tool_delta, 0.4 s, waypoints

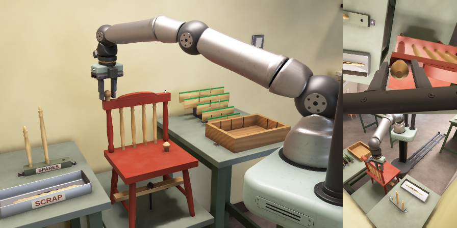R -245 305 1188, -7 100 4, 73 3 69, 39. Base. Camera 585, 0 30 95, 100 1 0

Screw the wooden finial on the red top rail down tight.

R500499499500500501461 B499500500
